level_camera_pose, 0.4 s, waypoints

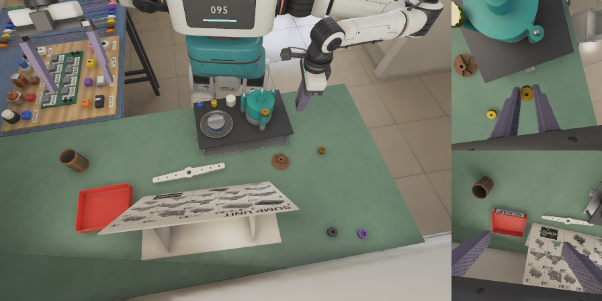R -377 448 418, 10 88 -47, 98 0 21, 128. L 224 650 490, 0 100 0, 3 0 100, 22. Base. Camera 1572, -3 90 44, 100 3 0
R406612355510588453598500521128 L556662373500600500503500600022 B500500500

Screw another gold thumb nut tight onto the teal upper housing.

L542645377500600500460500592012
